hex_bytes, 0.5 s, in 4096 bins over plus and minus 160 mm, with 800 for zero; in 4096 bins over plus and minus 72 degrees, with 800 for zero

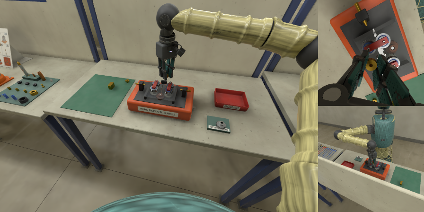R 33 359 593, 0 100 0, -84 0 -55, 21. Base. Head -7 44. Camera 532, 0 70 72, 100 0 0

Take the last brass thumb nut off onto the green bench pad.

37DB297DB80A800CE7E6A800800800800800
